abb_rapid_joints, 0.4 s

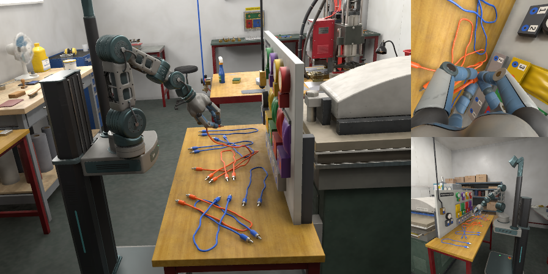R joints 68 -118 -8 140 20 13 57, 445 62 996, 59 20 -78, 79 -36 51, 8, tips 0 -19 154, 7 0 156, 0 8 157, -19 0 155. Torso joints 583. Base. Camera 521 -1462 1522, -8 93 -36, 100 5 -7
MoveAbsJ [67.9,-118.1,-8.4,139.7,19.5,13.4,56.9], vmax, fine, tool0;
g_MoveTo 8.1;
Set_thumb [0.0,-19.0,154.0];
Set_index [7.3,0.0,156.5];
Set_middle [0.0,8.1,156.6];
Set_ring [-18.8,0.0,154.6];
Set_torso [582.6];
Set_base [0.0,0.0,0.0];

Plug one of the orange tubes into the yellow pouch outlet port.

MoveAbsJ [63.2,-116.1,6.7,130.0,33.7,7.1,76.5], vmax, fine, tool0;
g_MoveTo 0.0;
Set_thumb [0.0,13.6,129.4];
Set_index [-41.5,0.0,99.6];
Set_middle [0.0,-40.7,99.8];
Set_ring [29.2,-1.0,108.6];
